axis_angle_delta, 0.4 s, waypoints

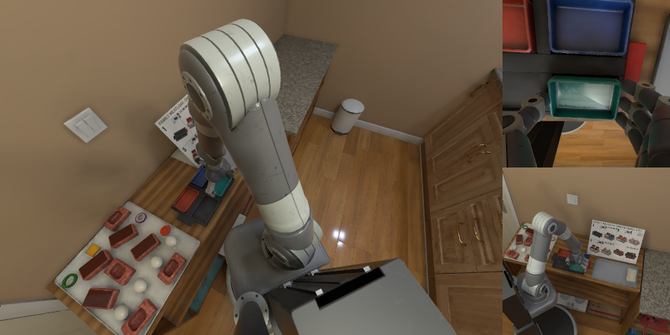R 430 136 49, 7 2 -100, 69 -73 4, 107, tips 0 -69 176, 30 62 178, 0 61 178, -30 61 178. Base. Camera 6 133 789, 51 -19 -84, -34 -94 0

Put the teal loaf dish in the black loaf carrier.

position: 0.4 0.1 -0.8; rotation: -0.29 0.96 0.01 4.1; gripper: 9.3; thumb: 0.0 1.2 0.1; index: 0.0 -0.5 0.0; middle: 0.0 -0.6 0.0; ring: 0.0 -0.6 0.1
base: 0.0 0.0 0.0
